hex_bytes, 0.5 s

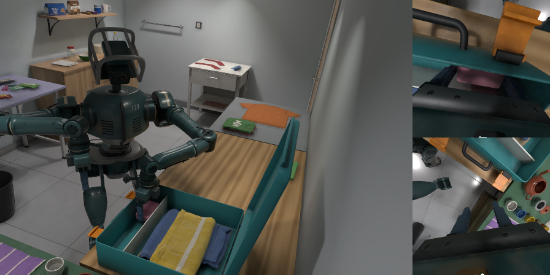R -368 643 863, 7 99 -10, 43 -11 -89, 50. L -164 815 948, -1 100 0, 35 1 94, 99. Base. Camera 1646, 4 45 89, 100 -9 0

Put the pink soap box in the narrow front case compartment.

8008008008008008008B080580387A800800800233800800800
